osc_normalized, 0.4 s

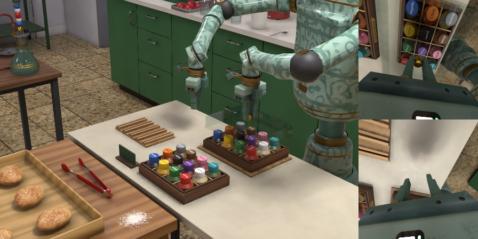R 477 -237 115, 0 -1 -100, -67 -75 1, 43. L 377 38 163, 1 1 -100, -94 -34 -1, 21. Base. Camera 1131 1585 916, -28 -87 -41, -95 31 0

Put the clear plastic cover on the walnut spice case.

[0.000, 0.000, 0.000, 0.000, 0.000, 0.000, 0.23, -0.051, -0.148, -0.270, -0.004, 0.004, -0.010, 0.80, 0.000, 0.000, 0.000]
